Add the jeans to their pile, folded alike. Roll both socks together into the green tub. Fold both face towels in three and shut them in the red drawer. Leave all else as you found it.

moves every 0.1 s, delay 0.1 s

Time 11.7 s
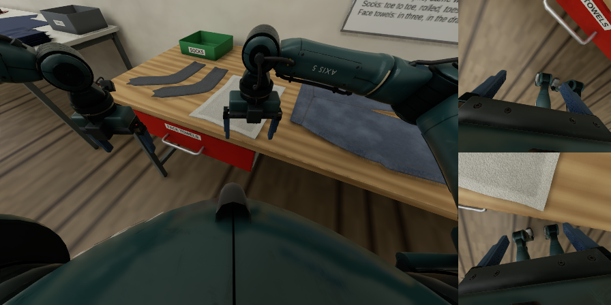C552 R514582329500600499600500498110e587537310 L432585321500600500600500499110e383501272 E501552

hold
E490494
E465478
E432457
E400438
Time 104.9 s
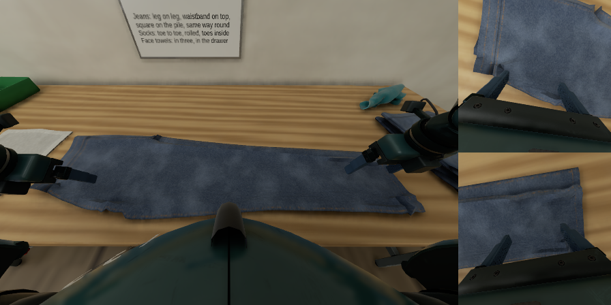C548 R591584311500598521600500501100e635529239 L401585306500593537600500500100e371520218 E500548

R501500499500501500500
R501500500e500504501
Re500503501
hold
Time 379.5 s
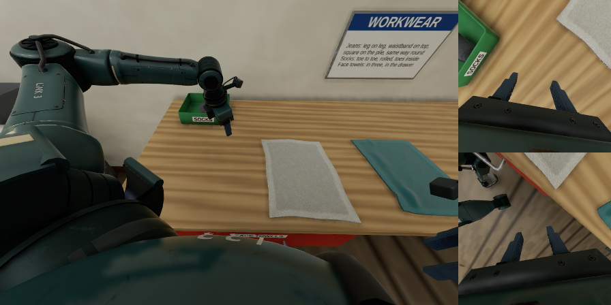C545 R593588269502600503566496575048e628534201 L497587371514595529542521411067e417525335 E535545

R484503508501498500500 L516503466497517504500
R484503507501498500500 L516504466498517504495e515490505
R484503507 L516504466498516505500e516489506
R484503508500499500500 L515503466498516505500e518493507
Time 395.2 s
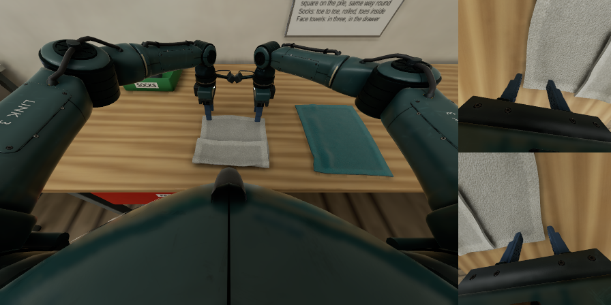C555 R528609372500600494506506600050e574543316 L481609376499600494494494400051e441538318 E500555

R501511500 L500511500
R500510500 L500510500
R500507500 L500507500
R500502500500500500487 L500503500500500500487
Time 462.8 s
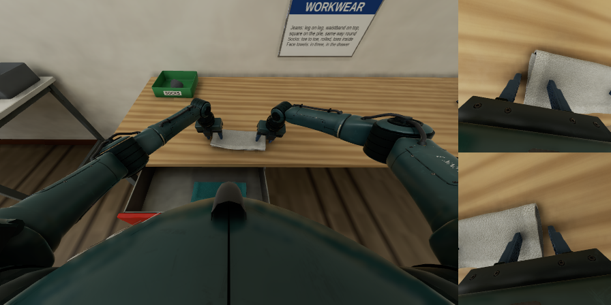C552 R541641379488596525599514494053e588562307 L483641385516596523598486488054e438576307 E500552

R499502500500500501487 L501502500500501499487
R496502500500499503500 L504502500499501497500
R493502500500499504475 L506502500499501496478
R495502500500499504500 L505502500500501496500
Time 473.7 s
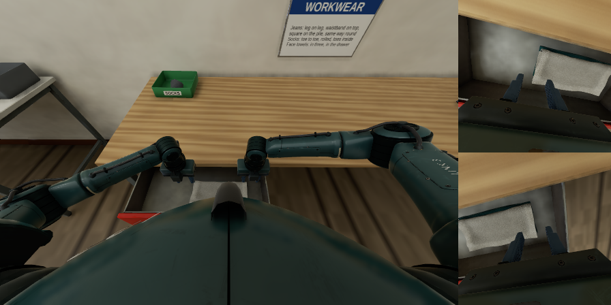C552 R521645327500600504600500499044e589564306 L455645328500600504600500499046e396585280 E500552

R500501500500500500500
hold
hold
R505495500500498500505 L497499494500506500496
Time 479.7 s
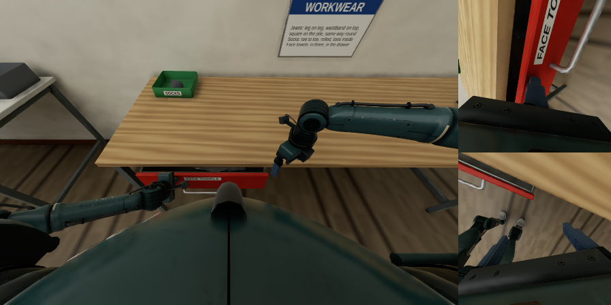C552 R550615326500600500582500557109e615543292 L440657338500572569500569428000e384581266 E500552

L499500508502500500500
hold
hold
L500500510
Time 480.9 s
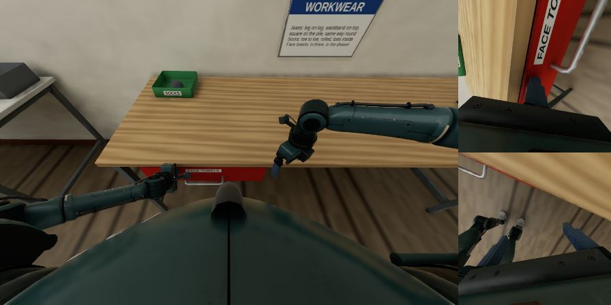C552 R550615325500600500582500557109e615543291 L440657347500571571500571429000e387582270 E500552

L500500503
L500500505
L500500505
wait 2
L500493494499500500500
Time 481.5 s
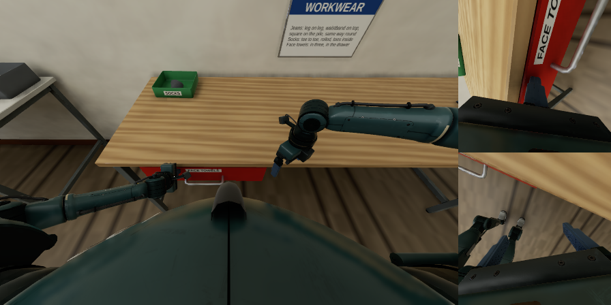C552 R550615326500600500582500557109e615543292 L440657347500571570500570429000e387582270 E500552

L500486484498500500500
L500484475497500500500
L499484473495500500528
L497482476491500500500
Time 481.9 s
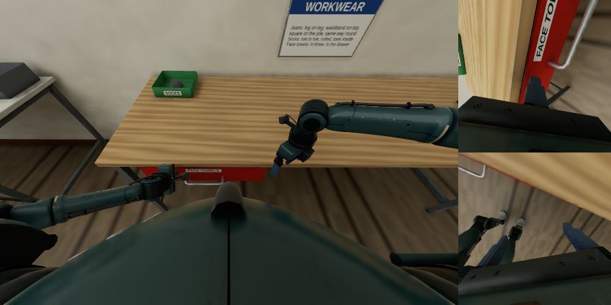C552 R550615325500600500582500557109e615543291 L440653341500573569500569427000e383579268 E500552

L495479478487500500540
L494478478485501500540
L494478478484501500540
L494477478483500500540
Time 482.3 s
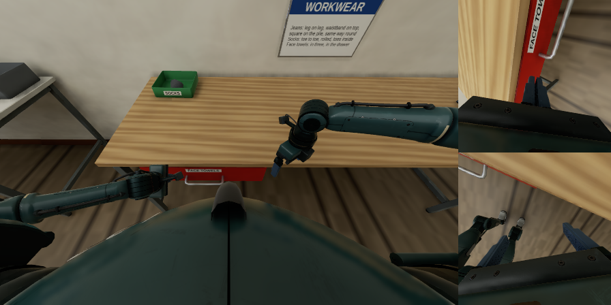C552 R550615325500600500582500557109e615543291 L438644331500583555500555417008e378570266 E500552

L495477478484500500540
L494476478484500500540
L494478480485500500540
L497486487490500500540
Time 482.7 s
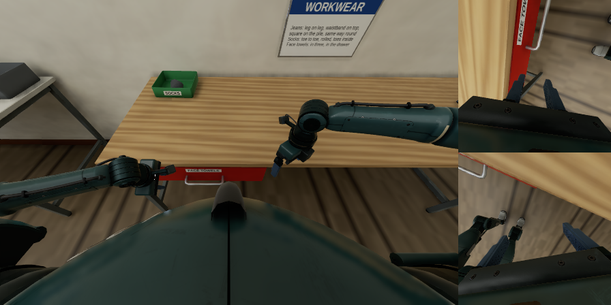C552 R550615325500600500582500557109e615543291 L435633320500595531500531405048e373560265 E500552

L499495496496500500540
L500500500499500500540
L500501501500500500540
hold
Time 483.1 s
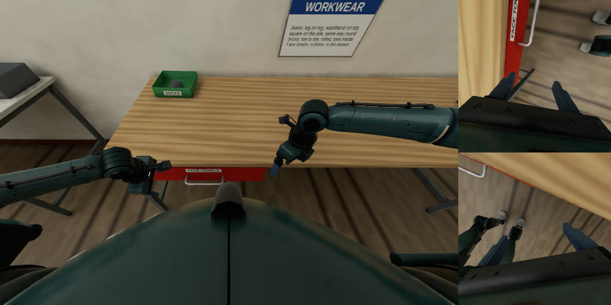C552 R550615325500600500582500557109e615543291 L435630318500597525500525403080e373559265 E500552

hold
L500500500
hold
E489494
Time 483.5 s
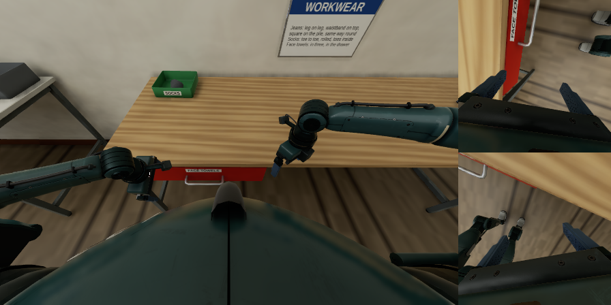C552 R550615325500600500582500557109e615543291 L435630318501597525500525403110e373560265 E500552

E463482
E428465
E396449
E377440
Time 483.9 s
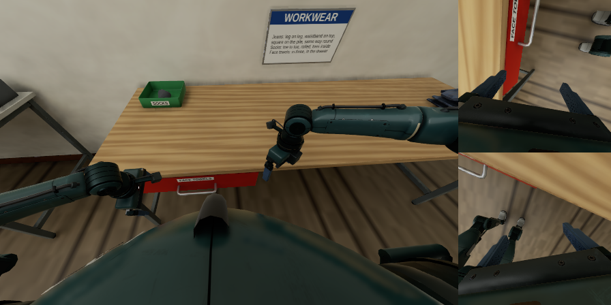C547 R533617332500600500571500571109e603545310 L421632304496597525517526405110e370561241 E490547

E375439
E391447
E423462
hold
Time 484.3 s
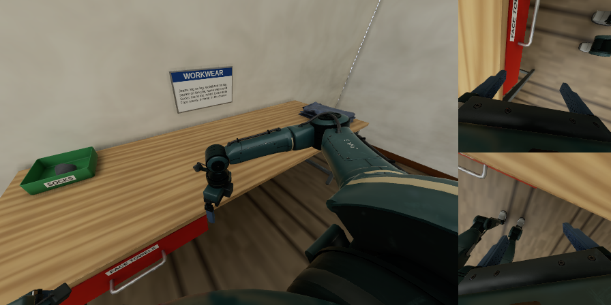C534 R486621334500600500532500595109e559549346 L398636260485597521557526422110e380565180 E464534

hold
hold
hold
hold
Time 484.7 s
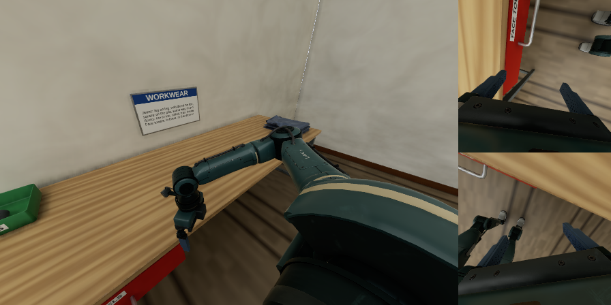C530 R471622330500600500518500598109e542550352 L395637244482597518568526432110e389566163 E455530

hold
hold
hold
hold
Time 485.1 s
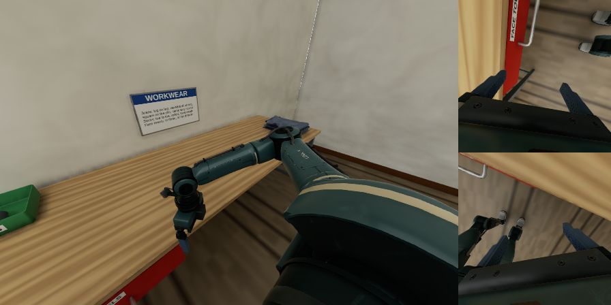C530 R471622330500600500518500598109e541550352 L395637244482597518568526432110e389566163 E455530

hold
hold
hold
hold
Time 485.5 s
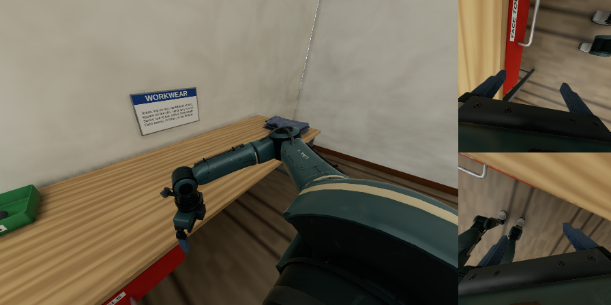C530 R471622330500600500518500598109e541550352 L395637244482597518568526432110e389566163 E455530

done
